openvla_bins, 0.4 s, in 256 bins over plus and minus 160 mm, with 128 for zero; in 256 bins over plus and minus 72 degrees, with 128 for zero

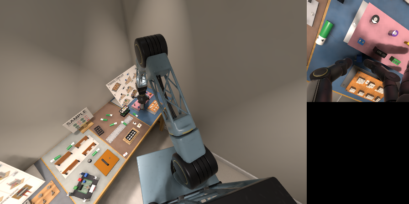R -101 48 1111, 0 65 76, 12 -76 64, 27, tips 0 -26 176, 30 125 157, 0 24 178, -30 124 157. Base. Camera 924, 0 -64 -77

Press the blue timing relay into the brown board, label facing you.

127 132 134 128 128 128 46 128 128 128 128 128 128 128 128 128 128 128 128 128 128 128
